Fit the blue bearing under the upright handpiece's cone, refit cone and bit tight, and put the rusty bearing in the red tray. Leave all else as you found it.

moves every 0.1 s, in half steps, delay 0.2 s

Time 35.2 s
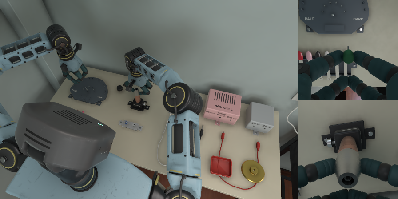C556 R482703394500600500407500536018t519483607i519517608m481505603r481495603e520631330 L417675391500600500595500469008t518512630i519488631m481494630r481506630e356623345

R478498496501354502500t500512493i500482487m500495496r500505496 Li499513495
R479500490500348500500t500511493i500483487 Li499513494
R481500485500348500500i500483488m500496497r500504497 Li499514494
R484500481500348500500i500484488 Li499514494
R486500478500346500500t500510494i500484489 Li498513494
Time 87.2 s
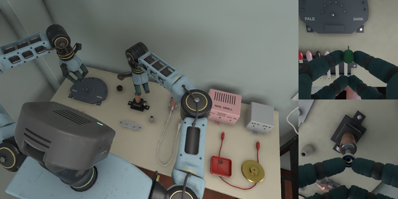C556 R484695390500600500481500598005t519490609i519511608m481507608r481493608e532640330 L417675391500600500595500469008t518512630i519488631m481494630r481506630e356623345

R492504475500654500500
R486504478500658500500e503488496
R482504482500658500500
R479504486500658500500
R478506491500658500500
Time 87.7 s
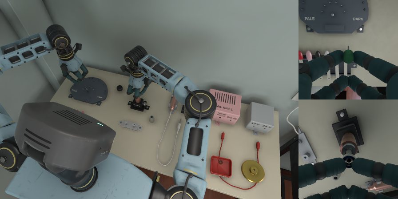C556 R483695386500600500574500568005t519490609i519512608m481507608r481493608e534638329 L417675391500600500595500469008t518512630i519488631m481494630r481506630e356623345

R476506497500658500500
R477506503500658500500
R479506506500658500500
R481506512500658500500
R483506515500658500500
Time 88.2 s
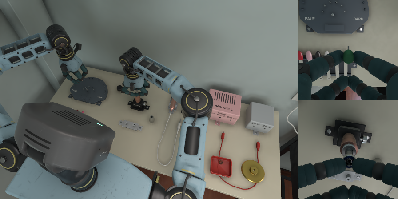C556 R478696385500600500594500466005t519490608i519512608m481507608r481493608e530637330 L417675391500600500595500469008t518512630i519488631m481494630r481506630e356623345

R489506519501660502500
R493506522501660502500
R497506521501658502500
R505508522500658500500
R510508520500658500500
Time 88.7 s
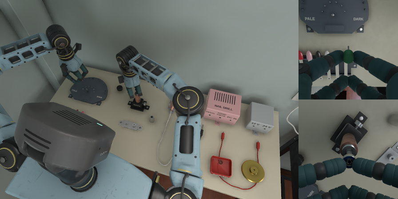C556 R475697389500600500513500401005t519490608i519512608m481507608r481493608e524637331 L417675391500600500595500469008t518512630i519488631m481494630r481506630e357623345

R514508518500658500500
R519508515501658502500
R522508511501658502500e497492499
R524508508501658502500e504492498
R525508501502650499500
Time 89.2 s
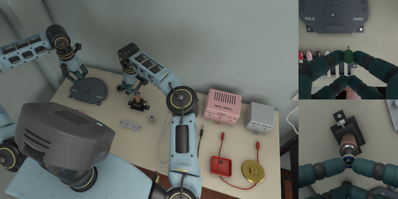C556 R477697393500600500418500442005t519490608i519511607m481507608r481493608e522636331 L417675391500600500595500469008t518512630i519488631m481494630r481506630e357623345

R520508499502610499500
R513506498500564500500
R505506497
hold
hold
